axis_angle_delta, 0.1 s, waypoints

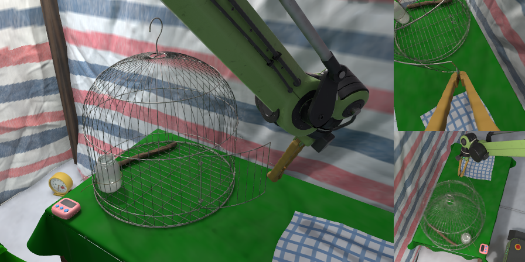R 806 -349 112, 7 40 -91, 98 -19 -1, 0. Camera 160 -580 597, 71 50 -49, 57 -82 0

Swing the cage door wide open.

position: -1.3 -1.3 0.0; rotation: 0.00 0.01 -1.00 5.5; gripper: 0.0
